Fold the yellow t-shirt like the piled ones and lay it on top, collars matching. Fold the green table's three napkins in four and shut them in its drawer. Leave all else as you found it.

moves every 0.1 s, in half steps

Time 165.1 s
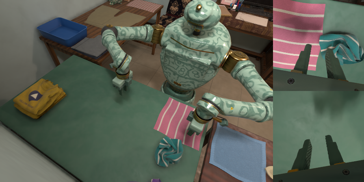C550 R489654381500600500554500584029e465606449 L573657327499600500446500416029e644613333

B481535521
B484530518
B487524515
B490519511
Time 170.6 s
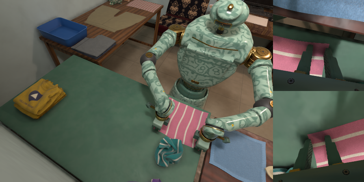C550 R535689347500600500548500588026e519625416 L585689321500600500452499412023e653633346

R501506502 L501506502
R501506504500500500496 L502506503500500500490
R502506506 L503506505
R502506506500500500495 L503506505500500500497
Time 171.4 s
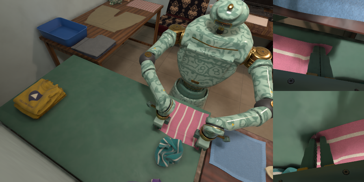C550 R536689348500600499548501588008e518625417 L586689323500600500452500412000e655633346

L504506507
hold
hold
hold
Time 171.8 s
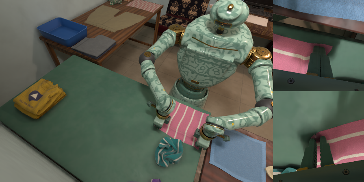C550 R536689349500600499548501588008e517625418 L586689324500600500452500412000e655633346

R501504502502500499512 L503498501499500498512
R503500501502500499524 L504492499499500498530
R503492501 L502484499
R503484501500500500510 L500480500500500500512
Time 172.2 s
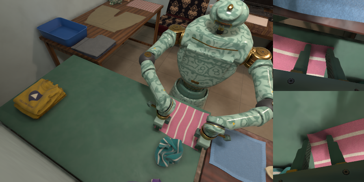C550 R537688349500600500547500588041e518625417 L586687323500600500452500412041e656632346

R501480502 L501484502
R501486502 L501490502
hold
R500496500
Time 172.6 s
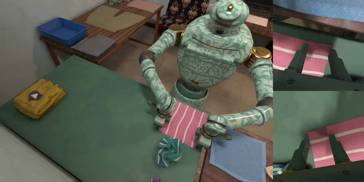C550 R537686349500600500548500588042e517623417 L587686323500600500452500412042e656631345

hold
hold
R503508508 L497508502
R504516514 L493516504
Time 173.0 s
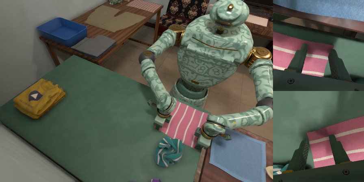C550 R537687349500600500548500588042e517624418 L586687324500600500452500412042e655631345

R503518512 L495520503
R503514505 L499518503
R503510501
R500504500500500500495 L501504502500500500492
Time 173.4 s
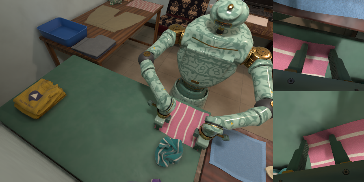C550 R537689350500600500548500588041e516625418 L586689324500600500452500412042e655633346

R501504502 L501504502
R502504503500500500492 L503504505500500500490
R503504505 L504504507500500500497
R503504508500500500496 L504504507500500500497
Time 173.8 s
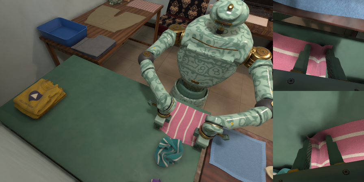C550 R538689351500600500548500588026e516625419 L586689325500600500452500412031e655633346

R503504508 L504504507
R504504507500500500494 L503504505500500500494
R504504507 L503504505
R502504506500500500496 L504504507500500500495
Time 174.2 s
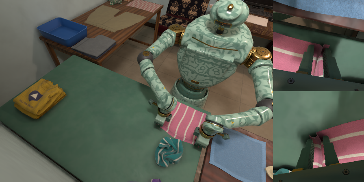C550 R539689352500600500548500588016e515625419 L586689326500600500452500412015e656633346

R503504508 L504504507
R503504508500500500495 L504504507500500500495
R503504508 L504504507
R503504505500500500495 L504504507502500499495
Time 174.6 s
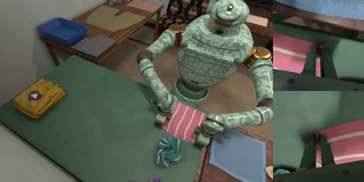C550 R539689353500600500548500588003e514625420 L587689327500600500452499412002e657633345

R504504507500500500495 L504504507502500499495
R504504507 L504504507
R503504508 L504504507
hold
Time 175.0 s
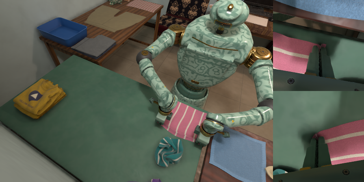C550 R540689354500600500548500588002e514625421 L588689328500600500452500412002e658633345

hold
hold
R502496503 L503496505498500501500
R504486507498500501500 L506486508
R505476511497500502500 L507476510497500502500
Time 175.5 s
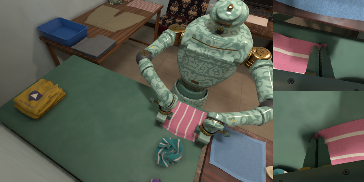C550 R540688355500600499548501588002e513625421 L588688329499600499452499412002e660633345

R507472514497500502500 L508472512
R510472515497500502500 L510472515496500501500
R511470517495500503500 L511472517494500502500
R512470521492500503500 L512470521493500504500
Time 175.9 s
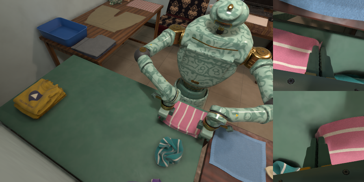C550 R542682358498600496548504588002e510621424 L590682331498600496452495412002e663629344

R514470524492500503500 L514470524493500504500
R516472528492500503500 L516472528493500504500
R517476529492500506500 L519476528492500506500
R519478533490500507500 L520478530489500505500
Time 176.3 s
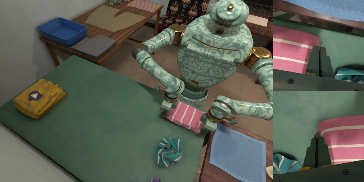C550 R545676363495599490547512587002e507619428 L593677337494599490452488413002e669626343

R520480534489500505500 L519480533489500505500
R522484536489500505500 L520484537490500507500
R523490538490500507500 L523490538490500507500
R523494538490500507500 L524496537489500505500
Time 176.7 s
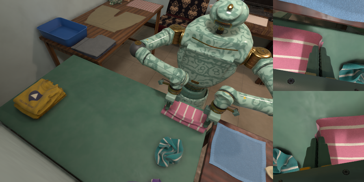C550 R549673371490598482547521586002e504617431 L598674344490598482453479414002e675624343

R523500538489500505500 L522500536489500505500
R522504536489500505500 L522504536489500505500
R522508536489500505500 L520506534490500507500
R519512533490500507500 L519512533490500507500
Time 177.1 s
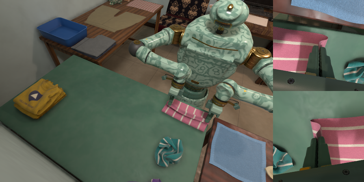C550 R554674378486595473546530584002e502618433 L602674351485595474454470416002e679624343

R518516531492500506500 L518516531491500504500
R519520528493500504500 L517520529492500503500
R517522525492500503500 L515522526492500503500
R513522523492500503500 L514522522493500504500
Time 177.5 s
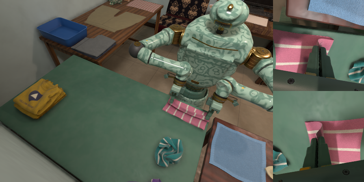C550 R557678384482593468544537582002e503620432 L606678357482593467455463419002e681626343

R510522519495500503500 L512522518495500503500
R511524517495500503500 L510524515497500502500
R510522515 L509524513496500501500
R506520513497500502500 L508522512497500502500
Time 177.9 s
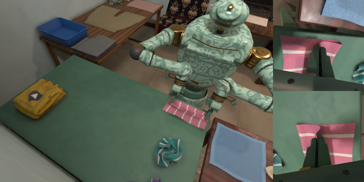C550 R560683388481591464544541580002e504623432 L608684361481591464456459420002e681630344

R504518509 L504516509497500502500
R503512505 L503510505
hold
hold
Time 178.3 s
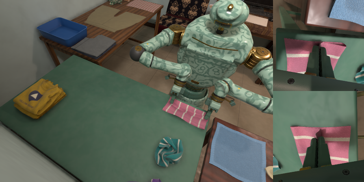C550 R560686389480591463543542580002e504624431 L609686362480591463457458420002e682632344

hold
R501498502502500499511 L501498502502500499511
R502498503503500498522 L502498503505500497522
R504496507510500493500e498496504 L503496508511500495500
